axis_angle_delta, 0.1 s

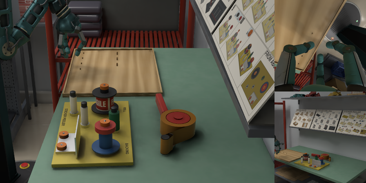R 214 198 79, 1 -1 -100, -94 -35 0, 36, tips 0 -26 152, 23 13 153, -22 13 152. Base. Camera 1012 -1202 688, -31 84 -44, 94 35 1

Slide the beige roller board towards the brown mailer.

position: -0.9 -0.1 -2.2; rotation: 0.17 0.15 0.97 2.0; gripper: 3.6; thumb: 0.0 0.0 0.0; index: 0.0 0.0 0.0; middle: 0.0 0.0 0.0
base: 0.0 0.0 0.0
